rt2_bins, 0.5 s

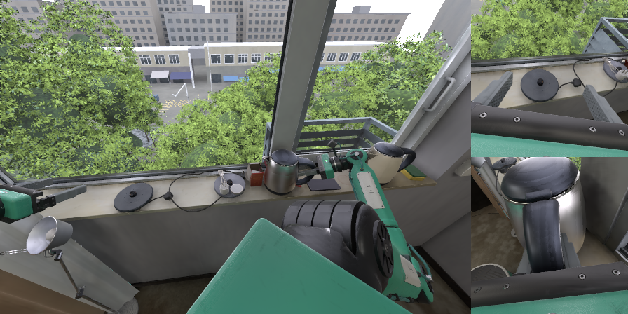R 221 -684 111, 81 37 -46, 41 -91 -1, 31. L 682 -21 266, 39 -80 -45, -90 -43 0, 110. Camera 106 -70 615, 49 -62 -61, -78 -62 0

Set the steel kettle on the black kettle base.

0 128 128 137 128 128 128 207 128 128 128 128 128 128 0
